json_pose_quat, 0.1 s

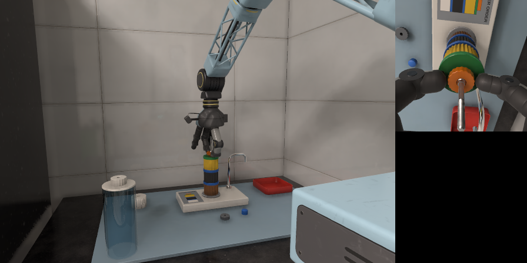R 843 27 198, 0 0 -100, 100 -5 0, 34, tips 0 -29 158, 30 123 158, 0 27 160, -30 125 157. Camera -33 414 415, 93 -35 -13, -36 -93 -1
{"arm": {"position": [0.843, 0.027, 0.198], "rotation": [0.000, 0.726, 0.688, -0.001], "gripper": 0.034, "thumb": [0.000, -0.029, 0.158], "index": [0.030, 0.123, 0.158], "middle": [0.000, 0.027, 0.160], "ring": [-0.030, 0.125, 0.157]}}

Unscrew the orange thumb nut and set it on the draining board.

{"arm": {"rotation": [0.000, 0.710, 0.704, -0.001], "gripper": 0.025, "thumb": [0.000, -0.026, 0.158], "index": [0.030, 0.125, 0.157], "middle": [0.000, 0.022, 0.160], "ring": [-0.030, 0.124, 0.157]}}
